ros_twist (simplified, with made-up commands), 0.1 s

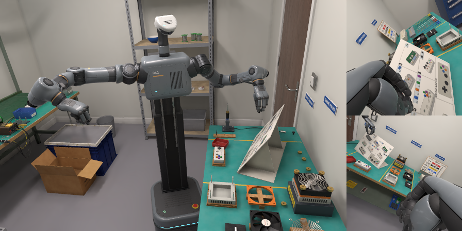R 500 -418 434, -12 15 -98, 43 90 8, 0, tips 24 44 80, 24 48 124, 6 44 75, -13 40 67. L 294 494 278, 5 1 -100, -100 5 -5, 8, tips 16 -32 124, 24 -56 125, 6 -57 124, -14 -43 57. Base. Camera 1524 -149 910, -89 10 -44, 15 99 -8

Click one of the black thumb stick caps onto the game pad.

right_twist: {linear: {x: 0.000, y: 0.000, z: 0.000}, angular: {x: 0.00, y: 0.00, z: 0.00}}
right_gripper: {position: 0.000}
right_thumb: {thumb_x: 0.000, thumb_y: 0.000, thumb_z: 0.000}
right_index: {index_x: 0.000, index_y: 0.000, index_z: 0.000}
right_middle: {middle_x: 0.000, middle_y: 0.000, middle_z: 0.000}
right_ring: {ring_x: 0.000, ring_y: 0.000, ring_z: 0.000}
left_twist: {linear: {x: 0.034, y: -0.067, z: -0.023}, angular: {x: -0.04, y: 0.06, z: -0.27}}
left_gripper: {position: 0.000}
left_thumb: {thumb_x: 0.000, thumb_y: 0.000, thumb_z: 0.000}
left_index: {index_x: 0.000, index_y: 0.000, index_z: 0.000}
left_middle: {middle_x: 0.000, middle_y: 0.000, middle_z: 0.000}
left_ring: {ring_x: 0.000, ring_y: 0.000, ring_z: 0.000}
cmd_vel: {linear: {x: 0.000, y: 0.000}, angular: {z: 0.00}}
